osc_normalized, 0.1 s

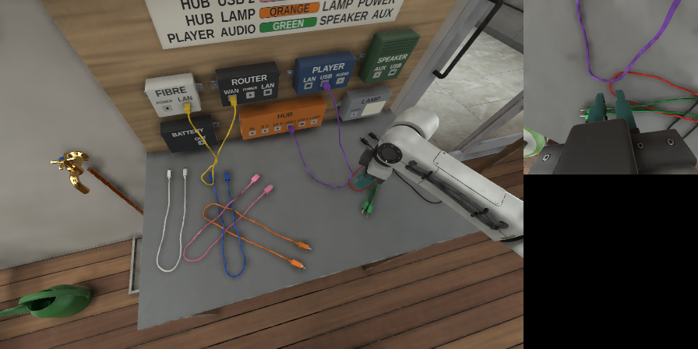R 757 -197 57, 4 6 -100, 76 -65 0, 19. Base. Head -14 57. Camera 510 178 603, 53 -13 -84, -24 -97 0

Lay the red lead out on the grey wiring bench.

[0.000, 0.002, -0.072, 0.000, 0.000, 0.000, 0.60, 0.000, 0.000, 0.000, 0.000, 0.000]
